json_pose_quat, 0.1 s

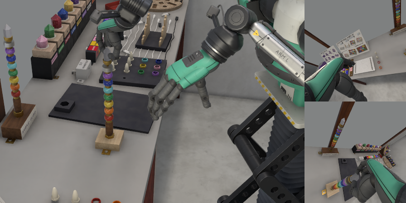R 524 -127 1100, 2 1 -100, 36 -93 0, 7, tips 18 31 107, 19 61 108, 7 45 63, -10 43 56, -22 42 51. L 432 250 1174, 0 0 -100, -100 0 0, 96, tips 15 12 123, 21 -106 124, 4 -106 125, -13 -107 122, -28 -104 102. Base. Camera 712 1075 1751, -21 -81 -55, -97 23 4
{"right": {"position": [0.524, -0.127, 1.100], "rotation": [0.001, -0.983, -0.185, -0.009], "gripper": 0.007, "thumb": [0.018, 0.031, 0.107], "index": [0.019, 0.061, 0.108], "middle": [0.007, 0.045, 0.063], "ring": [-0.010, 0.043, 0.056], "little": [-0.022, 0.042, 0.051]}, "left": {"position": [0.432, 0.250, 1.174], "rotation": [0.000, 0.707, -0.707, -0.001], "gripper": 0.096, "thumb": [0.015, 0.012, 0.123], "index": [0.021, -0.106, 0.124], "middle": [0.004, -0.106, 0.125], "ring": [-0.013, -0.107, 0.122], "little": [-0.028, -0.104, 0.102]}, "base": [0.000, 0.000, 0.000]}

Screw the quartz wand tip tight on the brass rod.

{"right": {"position": [0.522, -0.125, 1.099], "rotation": [0.001, -0.999, 0.054, -0.003], "gripper": 0.000, "thumb": [0.019, 0.039, 0.103], "index": [0.020, 0.051, 0.103], "middle": [0.007, 0.044, 0.063], "ring": [-0.010, 0.043, 0.055]}}
